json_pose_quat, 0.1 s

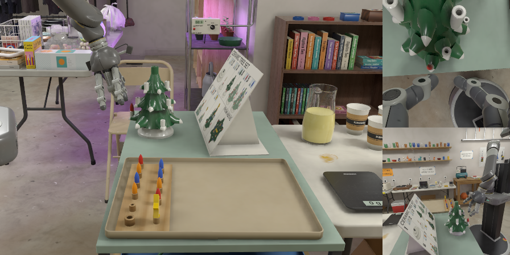R 505 204 136, 32 -21 -92, -44 -90 5, 25, tips 0 -26 176, 30 121 160, 0 23 178, -30 121 160. Base. Camera 193 -1164 555, 36 86 -36, 93 -38 2
{"arm": {"position": [0.505, 0.204, 0.136], "rotation": [0.068, 0.956, -0.219, 0.185], "gripper": 0.025, "thumb": [0.000, -0.026, 0.176], "index": [0.030, 0.121, 0.160], "middle": [0.000, 0.023, 0.178], "ring": [-0.030, 0.121, 0.160]}, "base": [0.000, 0.000, 0.000]}

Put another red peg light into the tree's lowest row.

{"arm": {"position": [0.484, 0.155, 0.132], "rotation": [0.054, 0.969, -0.160, 0.183], "gripper": 0.026, "index": [0.030, 0.124, 0.158], "ring": [-0.030, 0.124, 0.158]}}
